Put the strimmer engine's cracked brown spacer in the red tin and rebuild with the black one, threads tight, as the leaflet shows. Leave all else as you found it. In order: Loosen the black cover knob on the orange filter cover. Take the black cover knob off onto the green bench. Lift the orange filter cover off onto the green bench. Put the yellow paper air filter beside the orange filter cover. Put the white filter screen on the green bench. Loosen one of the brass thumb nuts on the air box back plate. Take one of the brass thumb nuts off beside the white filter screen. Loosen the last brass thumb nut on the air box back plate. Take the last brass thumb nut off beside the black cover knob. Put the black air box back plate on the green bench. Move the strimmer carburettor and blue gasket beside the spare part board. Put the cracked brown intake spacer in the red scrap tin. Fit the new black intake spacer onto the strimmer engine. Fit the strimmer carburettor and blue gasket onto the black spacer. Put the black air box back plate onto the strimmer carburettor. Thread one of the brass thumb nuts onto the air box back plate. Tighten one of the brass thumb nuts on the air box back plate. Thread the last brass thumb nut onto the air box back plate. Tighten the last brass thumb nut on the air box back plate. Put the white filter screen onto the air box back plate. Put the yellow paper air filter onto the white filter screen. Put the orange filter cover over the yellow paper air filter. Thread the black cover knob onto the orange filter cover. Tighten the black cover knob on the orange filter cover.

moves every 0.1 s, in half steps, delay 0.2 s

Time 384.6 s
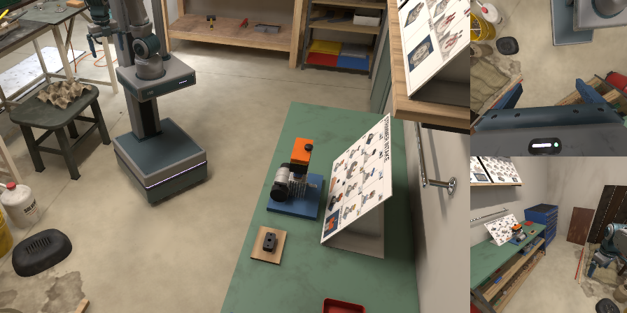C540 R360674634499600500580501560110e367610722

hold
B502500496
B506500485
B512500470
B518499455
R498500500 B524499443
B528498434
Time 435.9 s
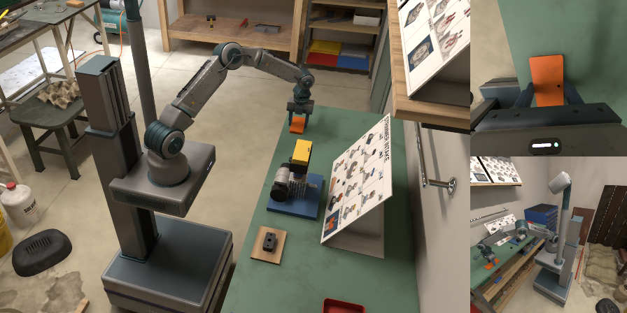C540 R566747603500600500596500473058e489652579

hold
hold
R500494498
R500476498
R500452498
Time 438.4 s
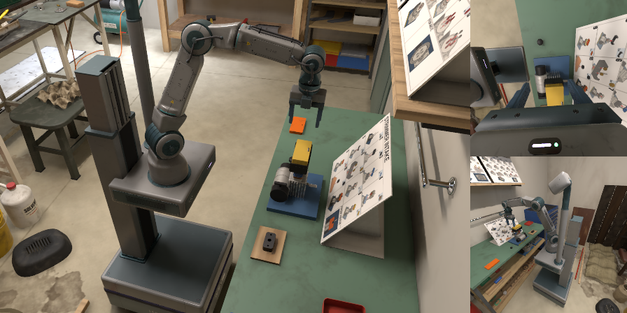C540 R554685514500600500596500472078e468617535

R491522434
R497526470
R500520494
hold
hold
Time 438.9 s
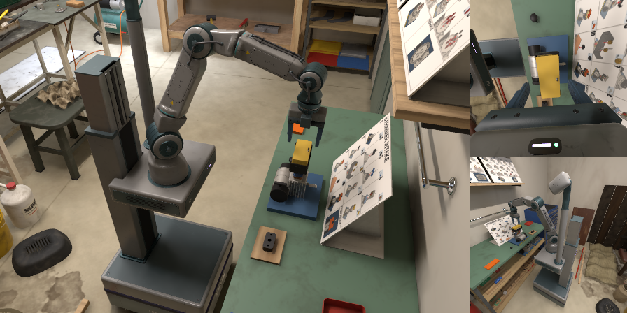C540 R551690495499600500596501472078e471617530

hold
hold
R500512500500500498494
R502528500
R502540500
R500544500
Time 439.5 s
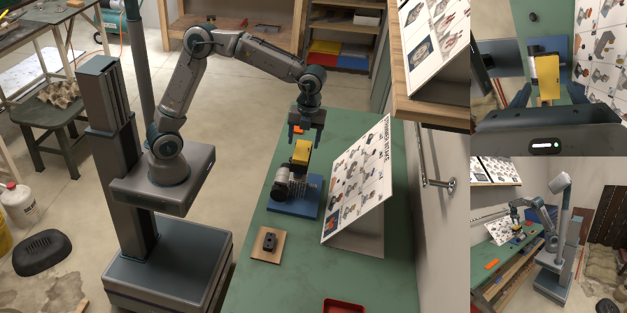C540 R551691495500600500596500472072e471617530

R500536500
R500524500e510506510
R500512500e506504508
hold
hold
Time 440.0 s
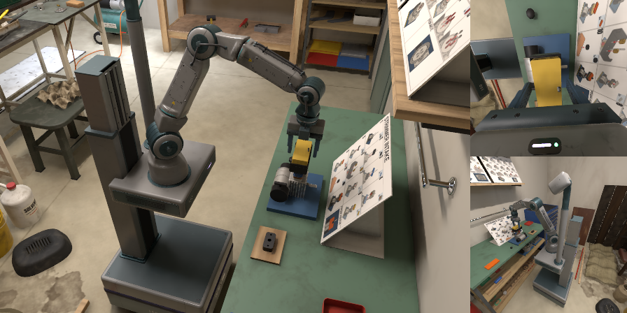C540 R551701496500600500596500473072e474619531

hold
hold
R500500500500500500474
hold
hold
hold
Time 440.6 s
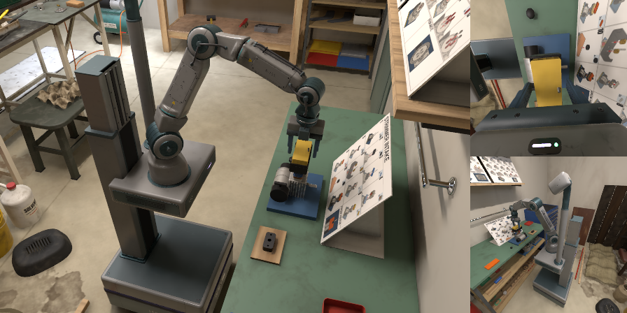C540 R551700495500600500596500472056e474619531

R500490500
R500472500500500500495
R500452500
R500442500
R506442514
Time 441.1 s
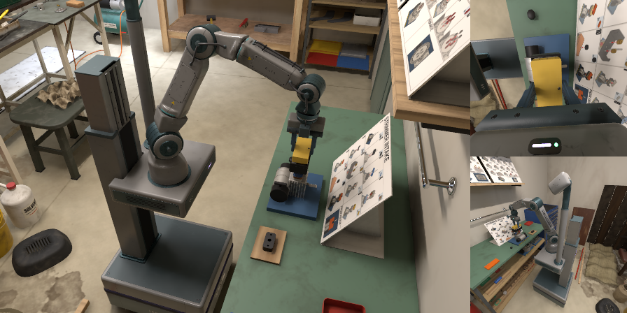C540 R551697495500600500596500472050e473618531

R515448540
R527466572
R536488599
R542506613
R544518617
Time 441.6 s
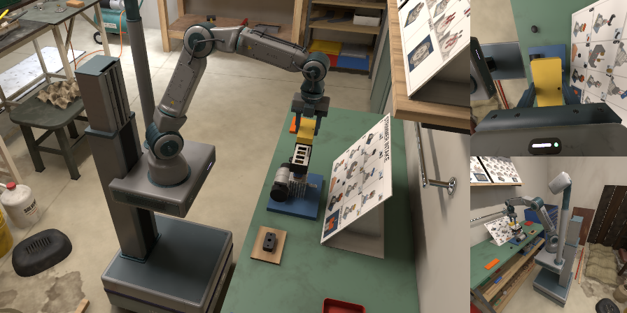C540 R555684506500600500596500472050e471618532

R542528615
R542540611
R540548609e535534553
R540552607
R538554607
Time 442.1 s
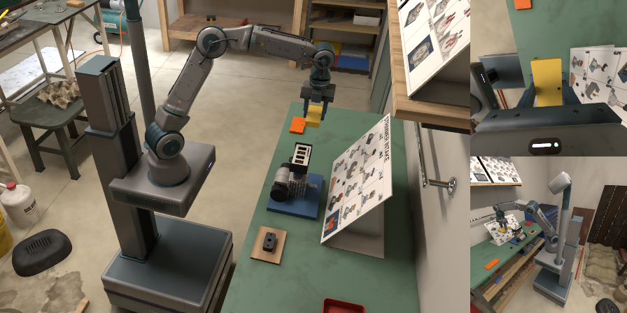C540 R567691537500600500596500472050e478623543

R538554603
R540556603
R540556605
R540554607
R538554605
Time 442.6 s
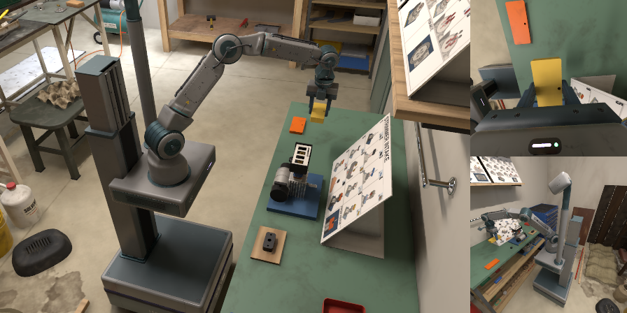C540 R579708567500600500596500472050e491639559

R538558603
R538564599502500500500
R531580579
R519600548
R508604522
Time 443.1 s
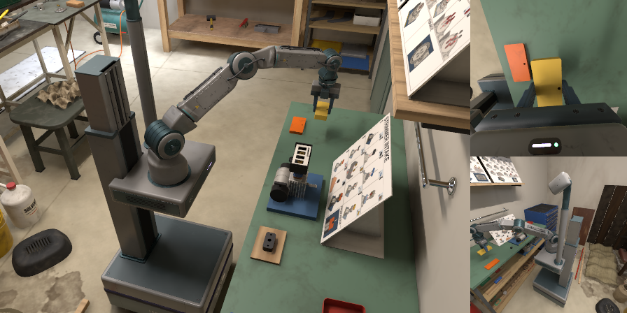C540 R588722592500600500596500473050e502656567

R504592506
R502570500
R500544500
R498522500
hold
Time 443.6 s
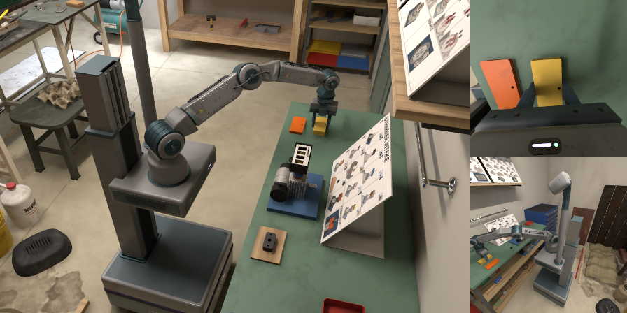C540 R590746596500600501596500473050e507669571

hold
hold
R500502498500500500522
hold
hold
hold
